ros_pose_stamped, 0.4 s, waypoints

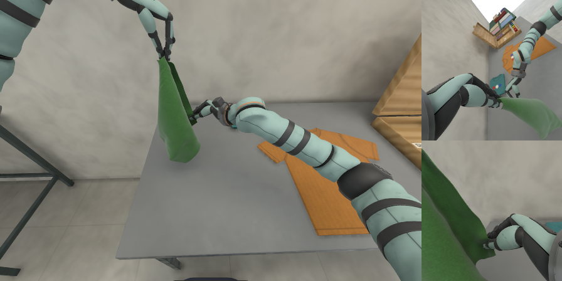R 591 62 191, -2 87 -49, 100 3 0, 0, tips 12 34 106, 18 41 105, 3 41 106. L 559 106 388, 0 0 -100, -47 88 0, 0, tips 11 -37 105, 19 -46 106, 3 -41 104. Base. Head 0 35. Camera 184 0 507, 69 0 -72, 0 -100 0
right_pose: {position: {x: 0.5913, y: 0.0621, z: 0.1910}, orientation: {x: -0.602, y: -0.620, z: -0.352, w: 0.359}}
right_gripper: {position: 0.0000}
right_thumb: {thumb_x: 0.0123, thumb_y: 0.0338, thumb_z: 0.1058}
right_index: {index_x: 0.0179, index_y: 0.0415, index_z: 0.1053}
right_middle: {middle_x: 0.0025, middle_y: 0.0410, middle_z: 0.1056}
left_pose: {position: {x: 0.5591, y: 0.1057, z: 0.3877}, orientation: {x: -0.242, y: 0.970, z: 0.001, w: 0.001}}
left_gripper: {position: 0.0000}
left_thumb: {thumb_x: 0.0110, thumb_y: -0.0371, thumb_z: 0.1051}
left_index: {index_x: 0.0188, index_y: -0.0457, index_z: 0.1065}
left_middle: {middle_x: 0.0030, middle_y: -0.0406, middle_z: 0.1045}
base: {forward: 0.0000, left: 0.0000, turn_left: 0.000}
head: {pan: 0.001, tilt: 0.612}

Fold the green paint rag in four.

right_pose: {position: {x: 0.5829, y: 0.0256, z: 0.1895}, orientation: {x: -0.635, y: -0.650, z: -0.292, w: 0.300}}
right_thumb: {thumb_x: 0.0139, thumb_y: 0.0505, thumb_z: 0.1001}
right_index: {index_x: 0.0165, index_y: 0.0306, index_z: 0.1004}
right_middle: {middle_x: 0.0041, middle_y: 0.0374, middle_z: 0.1037}
left_pose: {position: {x: 0.5541, y: 0.1083, z: 0.3684}, orientation: {x: -0.202, y: 0.979, z: 0.001, w: 0.001}}
left_thumb: {thumb_x: 0.0139, thumb_y: -0.0523, thumb_z: 0.1000}
left_index: {index_x: 0.0166, index_y: -0.0331, index_z: 0.1018}
left_middle: {middle_x: 0.0036, middle_y: -0.0386, middle_z: 0.1035}
base: {forward: -0.0001, left: 0.0001, turn_left: 0.001}
head: {pan: 0.003, tilt: 0.612}
